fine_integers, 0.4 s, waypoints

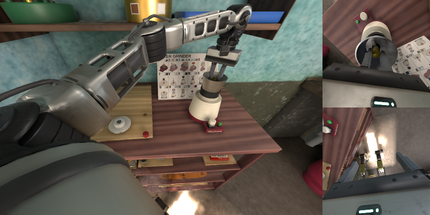R 376 -145 257, 0 0 -100, 0 -100 0, 110. L 586 172 214, 0 0 -100, -1 100 0, 23. Head 42 42. Camera 102 56 435, 56 50 -66, 66 -75 0
37641,-14526,25709,-31402,24,-4,11000,58590,17153,21427,-232,31405,-4,2318,7247,7251

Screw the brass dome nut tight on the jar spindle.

37671,-14526,25686,-31402,48,3,11000,58540,17195,21304,-1308,31373,13,3318,7224,7253
